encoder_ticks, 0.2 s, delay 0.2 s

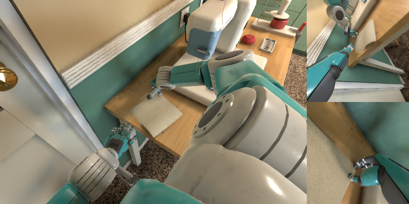R joints 24 69 -53 72 38 -32 50, 307 -420 772, -12 -14 -98, 91 -40 -6, 19, tips 10 20 83, 14 43 82, 2 55 82, -8 58 80, -18 53 72. L joints 49 5 -90 97 19 -52 29, 243 -149 823, 14 -10 -99, -34 93 -14, 20, tips 37 -68 49, 17 -95 64, 3 -101 67, -12 -95 65, -26 -81 56. Torso joints 370. Head -55 52. Camera 80 -63 1253, 35 -50 -79, -82 -57 0
2324,2835,1446,2869,2476,1682,2613,19,10,20,83,14,43,82,2,55,82,-8,58,80,-18,53,72,2604,2108,1020,3153,2266,1458,2377,20,37,-68,49,17,-95,64,3,-101,67,-12,-95,65,-26,-81,56,370,1422,2640

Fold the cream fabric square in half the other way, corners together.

2341,2821,1439,2829,2505,1696,2572,18,11,22,82,14,46,83,2,55,82,-8,58,80,-19,53,72,2604,2108,1020,3153,2266,1457,2376,19,37,-69,50,18,-95,65,3,-101,67,-12,-95,65,-26,-81,57,370,1421,2638
